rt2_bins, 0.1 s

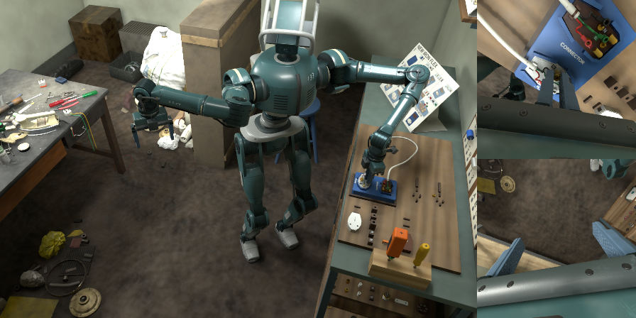R 164 -571 345, 0 0 -100, 0 100 0, 110. L 402 228 78, 1 0 -100, 97 -24 1, 10. Base. Camera 1252 -659 1253, -68 25 -69, 35 94 0

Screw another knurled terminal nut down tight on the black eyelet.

0 128 128 128 128 128 128 0 128 128 128 128 128 85 238 128 128 128
